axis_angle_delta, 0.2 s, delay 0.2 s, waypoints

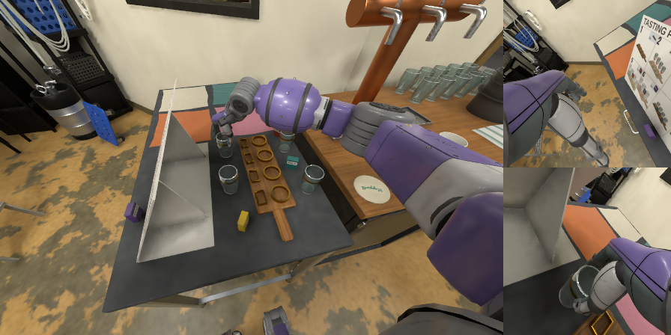R 628 -94 924, -1 0 -100, 90 43 -1, 51, tips 16 17 125, 23 87 129, 6 80 125, -10 41 58. L 450 300 1183, 0 0 -100, -100 0 0, 96, tips 15 12 123, 21 -106 124, 4 -106 125, -13 -107 122. Base. Head -20 50. Camera 152 -26 1327, 61 -22 -77, -34 -94 0

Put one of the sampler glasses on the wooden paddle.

right position: 0.1 -0.1 3.2; rotation: 0.49 -0.86 -0.16 0.1; gripper: 3.7; thumb: -0.1 1.8 -0.4; index: 0.1 0.3 -0.1; middle: 0.0 -1.5 -0.4; ring: 0.0 0.1 -0.2
left position: 0.0 0.0 0.0; rotation: 0.65 0.24 -0.72 0.1
base: 0.0 0.0 0.0
head: 0.0 -0.1
